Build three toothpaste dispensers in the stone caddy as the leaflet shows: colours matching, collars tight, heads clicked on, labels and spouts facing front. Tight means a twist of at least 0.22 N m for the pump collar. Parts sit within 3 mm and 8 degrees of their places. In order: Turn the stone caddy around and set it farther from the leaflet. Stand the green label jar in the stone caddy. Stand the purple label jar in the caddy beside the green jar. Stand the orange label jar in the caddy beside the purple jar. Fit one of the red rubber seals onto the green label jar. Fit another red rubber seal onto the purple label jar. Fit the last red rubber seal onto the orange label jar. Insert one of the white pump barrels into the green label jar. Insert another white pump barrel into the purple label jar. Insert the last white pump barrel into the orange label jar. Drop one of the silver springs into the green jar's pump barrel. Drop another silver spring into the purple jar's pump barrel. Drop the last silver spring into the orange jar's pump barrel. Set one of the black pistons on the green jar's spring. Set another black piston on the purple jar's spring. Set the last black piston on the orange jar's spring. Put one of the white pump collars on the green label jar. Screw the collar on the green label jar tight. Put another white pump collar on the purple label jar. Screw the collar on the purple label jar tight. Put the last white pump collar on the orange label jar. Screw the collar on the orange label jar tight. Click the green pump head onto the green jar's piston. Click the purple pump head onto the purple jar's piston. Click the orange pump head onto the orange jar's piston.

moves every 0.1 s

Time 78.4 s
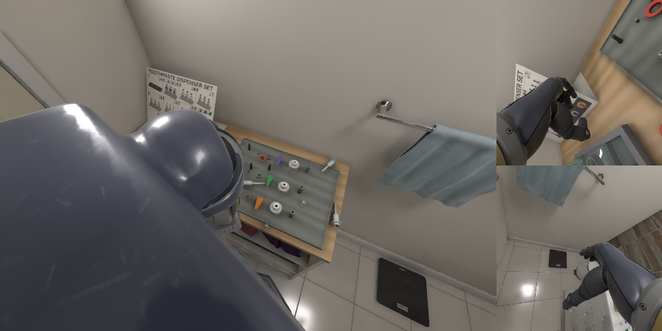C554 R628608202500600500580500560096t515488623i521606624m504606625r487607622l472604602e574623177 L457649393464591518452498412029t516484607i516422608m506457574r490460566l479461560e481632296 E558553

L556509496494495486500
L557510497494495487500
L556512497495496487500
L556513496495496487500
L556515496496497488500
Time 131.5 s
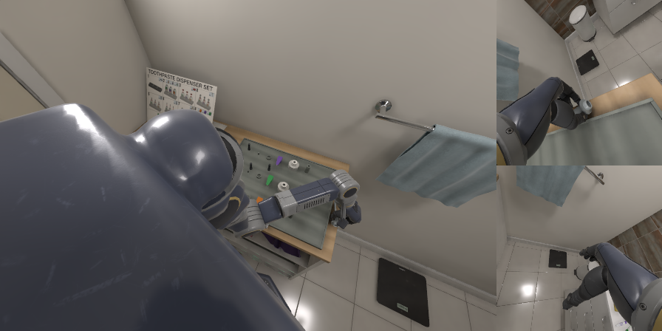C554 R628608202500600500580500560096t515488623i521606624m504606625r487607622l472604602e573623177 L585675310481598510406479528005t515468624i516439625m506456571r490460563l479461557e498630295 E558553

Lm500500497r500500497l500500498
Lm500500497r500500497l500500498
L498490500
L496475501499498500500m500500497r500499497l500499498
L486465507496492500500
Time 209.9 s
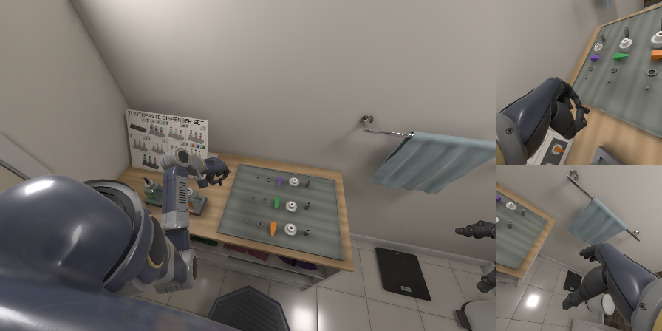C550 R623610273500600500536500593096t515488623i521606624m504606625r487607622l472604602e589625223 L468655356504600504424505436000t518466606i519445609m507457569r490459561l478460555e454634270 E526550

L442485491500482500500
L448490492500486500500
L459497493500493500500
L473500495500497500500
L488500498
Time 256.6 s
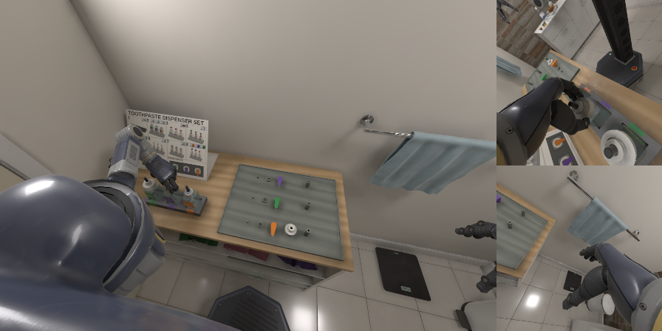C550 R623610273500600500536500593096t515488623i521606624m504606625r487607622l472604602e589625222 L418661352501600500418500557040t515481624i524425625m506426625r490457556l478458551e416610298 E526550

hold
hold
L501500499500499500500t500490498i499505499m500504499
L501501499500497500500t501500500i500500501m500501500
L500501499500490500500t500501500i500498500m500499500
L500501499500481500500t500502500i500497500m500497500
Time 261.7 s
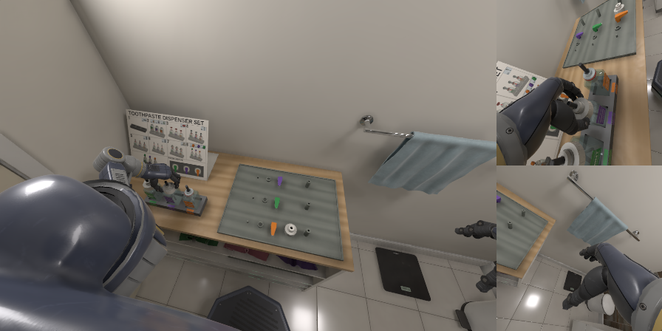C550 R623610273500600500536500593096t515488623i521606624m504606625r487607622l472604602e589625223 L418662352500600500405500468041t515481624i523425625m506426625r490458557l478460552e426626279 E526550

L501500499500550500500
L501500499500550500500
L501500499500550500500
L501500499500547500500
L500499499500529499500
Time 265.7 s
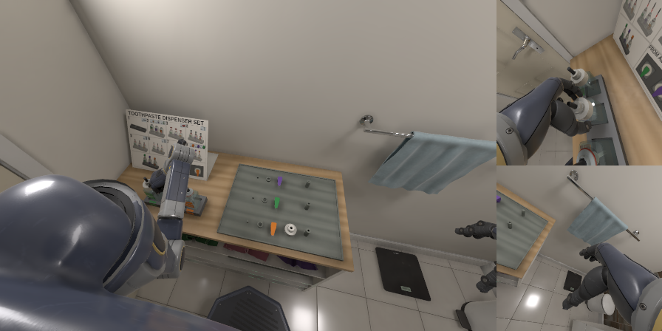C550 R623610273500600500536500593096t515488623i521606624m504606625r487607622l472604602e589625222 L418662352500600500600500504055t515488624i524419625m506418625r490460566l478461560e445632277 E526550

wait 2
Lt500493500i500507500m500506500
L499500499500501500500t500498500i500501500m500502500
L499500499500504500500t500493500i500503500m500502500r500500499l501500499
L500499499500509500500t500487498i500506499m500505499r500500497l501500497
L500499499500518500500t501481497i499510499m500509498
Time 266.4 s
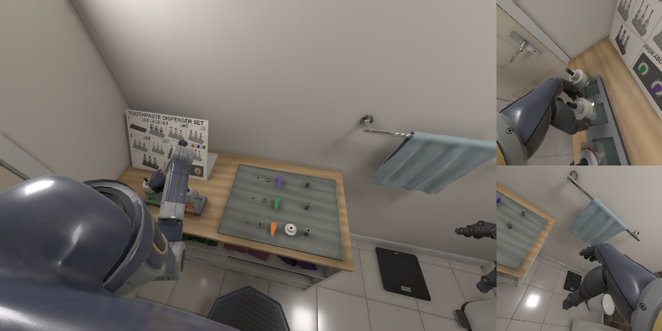C550 R623610273500600500536500593096t515488623i521606624m504606625r487607622l472604602e589625222 L418662352500600500600500497043t516481624i524424625m506422625r490460565l479461558e446633275 E526550

L499500499500528500500t501484497m500509498r500500497l501500497
L500500499500539500500t500483497i499509499m500510498r500500497
L500500499500546500500r500500497l500500498
L499500499501547500500t500482496r500500497l500500498
L499500499501546500500r500500497l500500498
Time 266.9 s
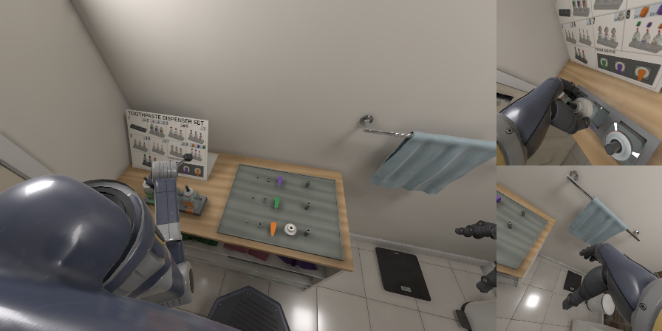C550 R623610273500600500536500593096t515488623i521606624m504606625r487607622l472604602e589625223 L418662353501600500572499431040t516480624i523425625m506424625r490460560l479461555e454635262 E526550

L500500499500546500500
L499500500500546500500r500499498l500499498
L499500500501547500500
L500501500501549500500e473498514
L500501500500552500500m500508498r500499499l500499499
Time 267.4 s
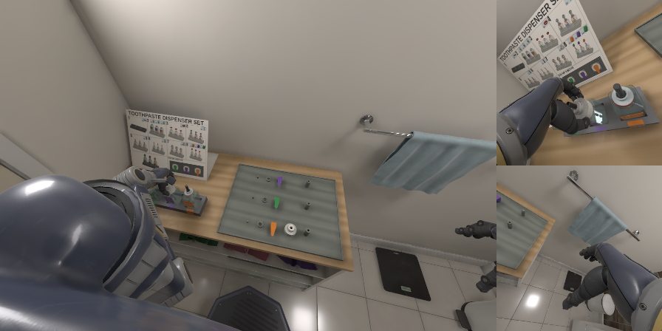C550 R623610273500600500536500593096t515488623i521606624m504606625r487607622l472604602e589625223 L418662353500600500491500400040t516481624i523426625m506425625r490459558l479460552e450635265 E526550

L499501500500553500500
L500501500500553499500
L500500500500553499500r499499499l500499499
L501501500500553500500
L501501500500553500500e461472532
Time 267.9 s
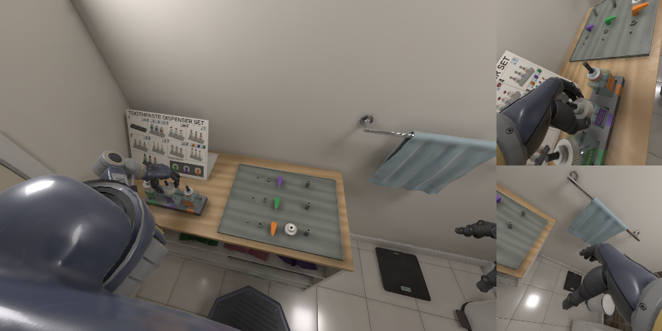C550 R623610273500600500536500593096t515488623i521606624m504606625r487607622l472604602e590625223 L418662353500600501411500454040t518481624i523426625m506426625r490458556l478458551e428626279 E526550

L501501500499553500500t497481496i500507499m500506499r500499499
L501501499499554500500t493481496
L501500499500546500500
L501500500500525500500t485483496r500499500
Lt484484496m501508498
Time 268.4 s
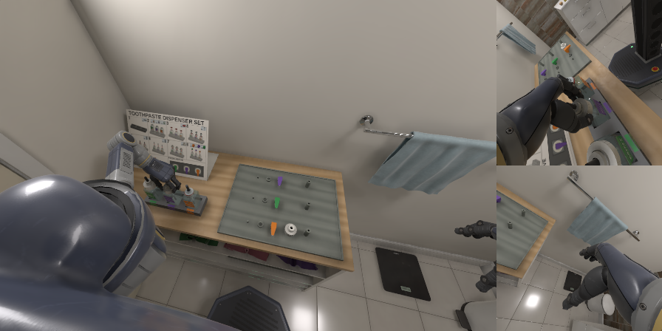C550 R623610273500600500536500593096t515488623i521606624m504606625r487607622l472604602e589625223 L418663352500600501405500531037t525478624i524427625m505426625r490457555l478458550e417614294 E526550

hold
hold
L500499499500500500500
hold
hold
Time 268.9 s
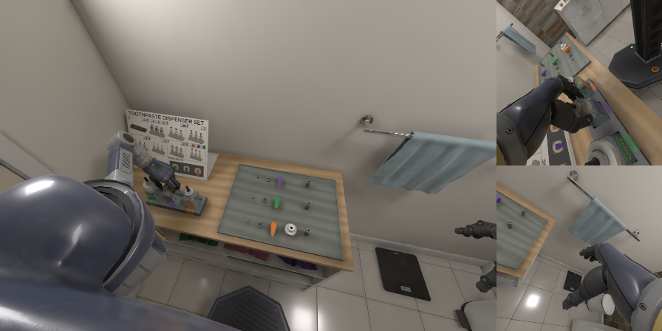C550 R623610273500600500536500593096t515488623i521606624m504606625r487607622l472604602e589625223 L417663352501600501405501530037t524478624i524427625m505425625r490457556l478458550e417614293 E526550

hold
L502500501t490489498i500504499m501506498
L503500502t497497500i500501500m501502500
L503499502499503501500t500501500i500499500m500499500
L502496501t499502500i500498500m500497500
L502483499500501500500t498503500i500497500m499496500
L503468497500499500500t497503500i500496500m500495500e490494496
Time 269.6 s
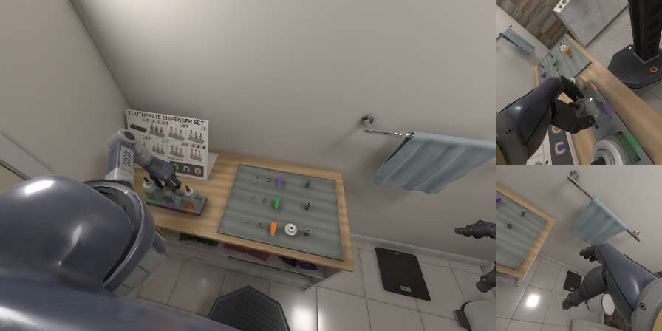C550 R623610273500600500536500593096t515488623i521606624m504606625r487607622l472604602e589625222 L418660352501600501405500532044t526482624i524424625m505423625r490457556l478458550e417614293 E526550

L514458494500500500500t494511500i500490500m501491500r500501502l500501501e481489491
L528455490500503500500t493510500r500502506l501502505e479487490
L543465486500505500500t493507500r500502504l501503505e486492491
L553479484499507500500r500501506l501501506e491494494
L559491483499509500500t497501500r500501505e491492498
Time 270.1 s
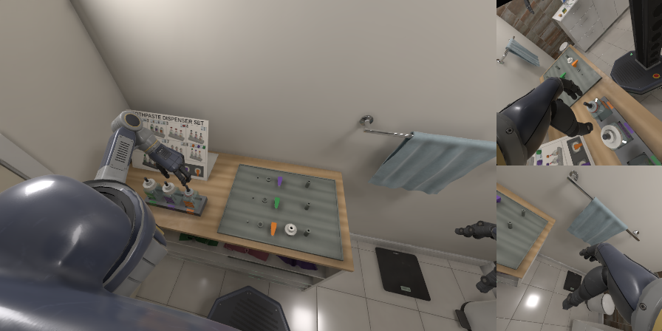C550 R623610273500600500536500593096t515488623i521606624m504606625r487607622l472604602e589625223 L436640348500600501408500539063t517493624i524414625m506414625r490459561l479461556e408609289 E526550

L560498483499509500500m501500500l500500503e490487503
L559504483499509499500r500500502e493487509
L559509483500510499500r500500501l500500501e505497514
L559512483500511499500e516507517
L559514483500511499500e522510519
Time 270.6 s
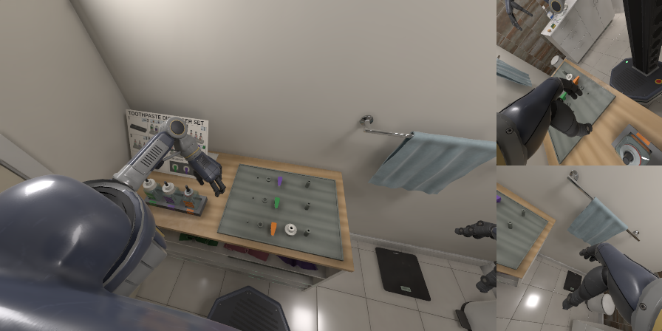C550 R623610273500600500536500593096t515488623i521606624m504606625r487607622l472604602e589625223 L469643338500600501417500556064t515493624i524414625m507414625r490460566l478461559e408606294 E526550

L558515484500511500500e525509521
L557517484500511500500e528508523
L556519484500511499500e530507523
L556519484500510499500e533506523
L555520484501510500500e539508519
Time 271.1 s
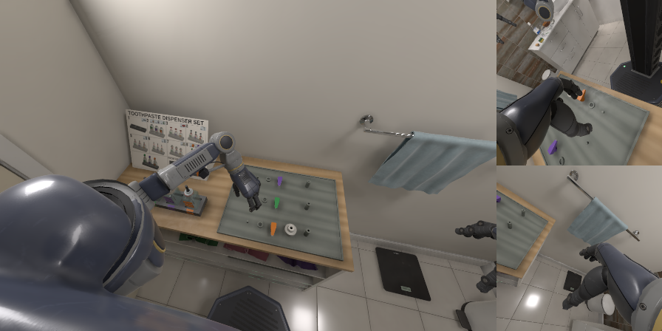C550 R623610272500600500536500593096t515488623i521606624m504606625r487607622l472604602e589625222 L500653330500600500431500572064t515493624i524414625m507414625r490460566l478461559e424610306 E526550

L555522484501510500500
L554524485500509499500
L553525485500508499500
L552525485501507499500
L549526486501506499500e547497511
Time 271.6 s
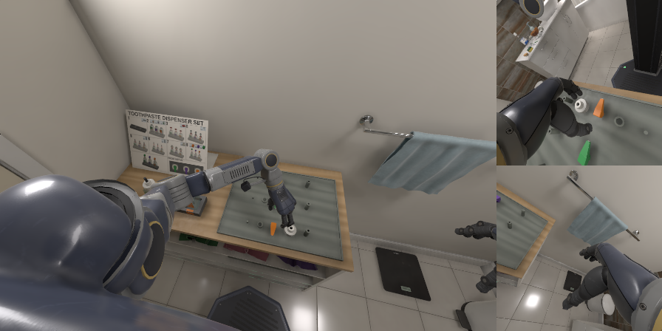C550 R622610272500600500536500593096t515488623i521606624m504606625r487607622l472604602e589625222 L530667321499600500444500583064t515493624i524414625m507414625r490460566l478461559e449612315 E526550

L539524490501504499500
L527519493
L513510497
L502503499
hold
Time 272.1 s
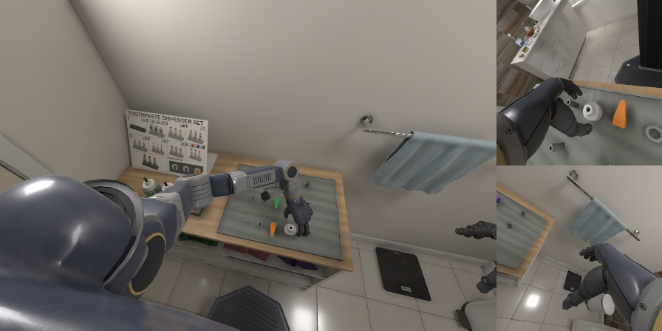C550 R622610272500600500536500593096t515488623i521606624m504606625r487607622l472604602e588625222 L543675318500600500447500585064t515493624i524414625m507414625r490460566l478461559e462611316 E526550

hold
hold
hold
hold
hold
hold
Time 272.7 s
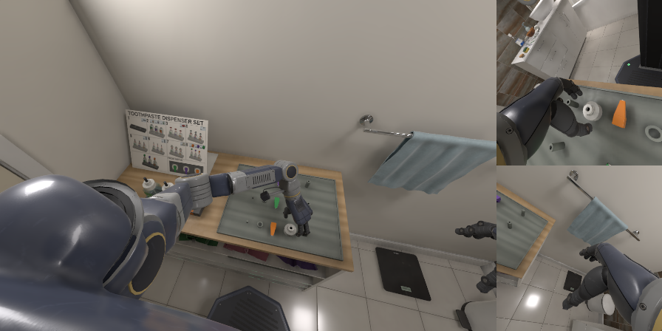C550 R622610272500600500536500593096t515488623i521606624m504606625r487607622l472604602e589625222 L543675318500600500447500585064t515493624i524414625m507414625r490460566l478461559e462611316 E526550

L498510498
L497520496499500500500
L498521496
L499517499
L499513500
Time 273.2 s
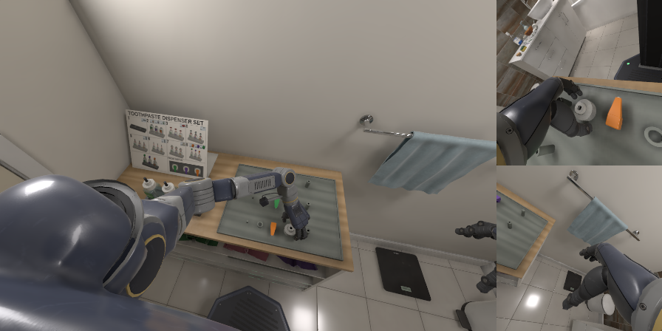C550 R622610272500600500536500593096t515488623i521606624m504606625r487607622l472604602e589625222 L543684317500600499447500585064t515493624i524414625m507414625r490460566l478461559e464614314 E526550

L499509499
L499504499
hold
hold
Lt500496500i500505500m500504500
Lt500488500i500512500m500512500
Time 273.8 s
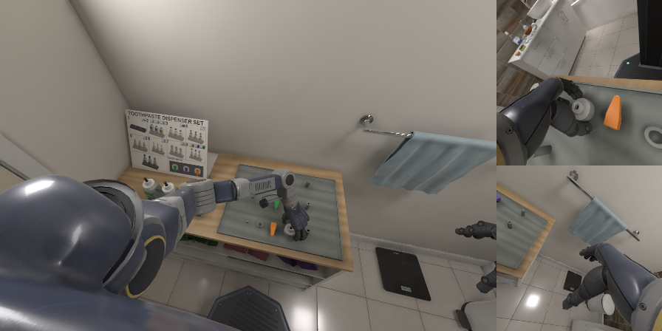C550 R622610272500600500536500593096t515488623i521606624m504606625r487607622l472604602e589625222 L543686317500600500447500585059t515491624i524417625m507416626r490460566l478461559e464614313 E526550

Lt500488500i500512500m500512500
Lt500489500i500507500m500511500
Lt500502500i500502500
Lt500496499i499503500m500503499
Lt501487498i499506499m499505498r500500497l501500498
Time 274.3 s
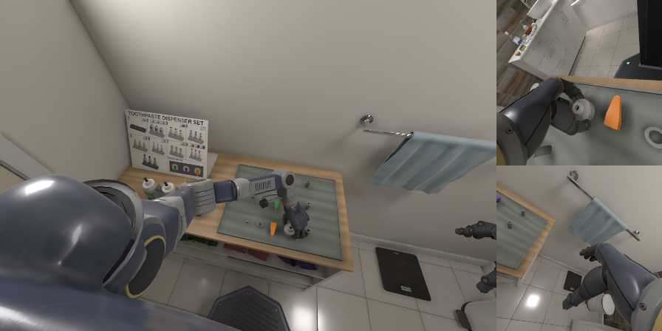C550 R622610272500600500536500593096t515488623i521606624m504606625r487607622l472604602e589625222 L543686317500600500447500585043t515485624i524427626m507427626r490460566l479461559e464614313 E526550

Lt501479496i499508498m499506497
Lt501481496m500507497r500500497l501500497
Lt501480496i499511498m500510497r500500497
Ll500500498
Lr500500497l500500498
hold
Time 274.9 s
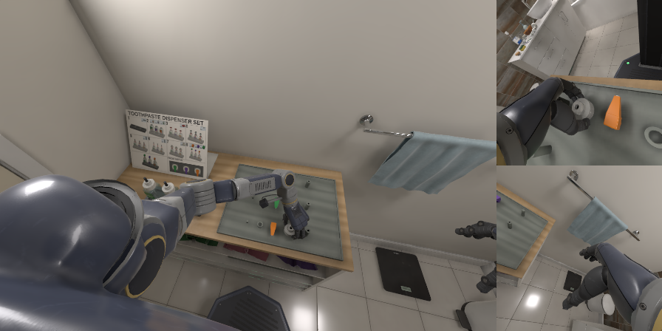C550 R622610272500600500536500593096t515488623i521606624m504606625r487607622l472604602e589625222 L543686317500600500447500585041t515482624i524427625m506426625r490460560l479461555e464614313 E526550

L498497499500499500500r500499497l500499498
L494484501500492500500
L487470503500483500500r500499498l500499498e466503498
L475465506500472500500e449508487
L464467508500463500500r499499499l500499498e442515471
